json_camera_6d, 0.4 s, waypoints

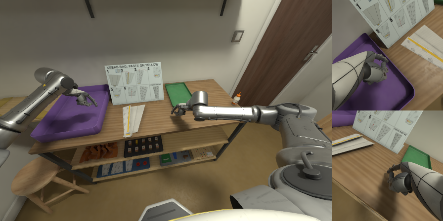R 77 55 733, -19 82 54, -33 -57 76, 0, tips 27 85 101, 31 119 131, 5 43 70, -11 41 63. L -473 -5 667, 8 91 41, 1 41 -91, 0, tips 27 -84 102, 31 -119 131, 5 -43 69, -10 -41 64. Base. Head -14 44. Camera 602, 0 -71 -70
{"right": {"position": [0.077, 0.055, 0.733], "rotation": [-0.927, 0.032, -0.374, -0.325, -0.566, 0.758], "gripper": 0.000, "thumb": [0.027, 0.085, 0.101], "index": [0.031, 0.119, 0.131], "middle": [0.005, 0.043, 0.070], "ring": [-0.011, 0.041, 0.063]}, "left": {"position": [-0.473, -0.005, 0.667], "rotation": [0.997, -0.078, -0.026, 0.008, 0.413, -0.911], "gripper": 0.000, "thumb": [0.027, -0.084, 0.102], "index": [0.031, -0.119, 0.131], "middle": [0.005, -0.043, 0.069], "ring": [-0.010, -0.041, 0.064]}, "base": [0.000, 0.000, 0.000], "head": [-0.239, 0.770]}

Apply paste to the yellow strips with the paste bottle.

{"right": {"position": [0.183, 0.060, 0.743], "rotation": [-0.866, -0.343, -0.364, -0.017, -0.706, 0.708], "gripper": 0.000, "thumb": [0.027, 0.085, 0.101], "index": [0.031, 0.119, 0.131], "middle": [0.006, 0.043, 0.070], "ring": [-0.010, 0.040, 0.064]}, "left": {"position": [-0.472, -0.005, 0.666], "rotation": [0.997, -0.078, -0.026, 0.009, 0.413, -0.911], "gripper": 0.000, "thumb": [0.027, -0.085, 0.103], "index": [0.031, -0.119, 0.131], "middle": [0.006, -0.043, 0.069], "ring": [-0.010, -0.040, 0.064]}, "base": [0.000, 0.000, 0.000], "head": [-0.239, 0.770]}
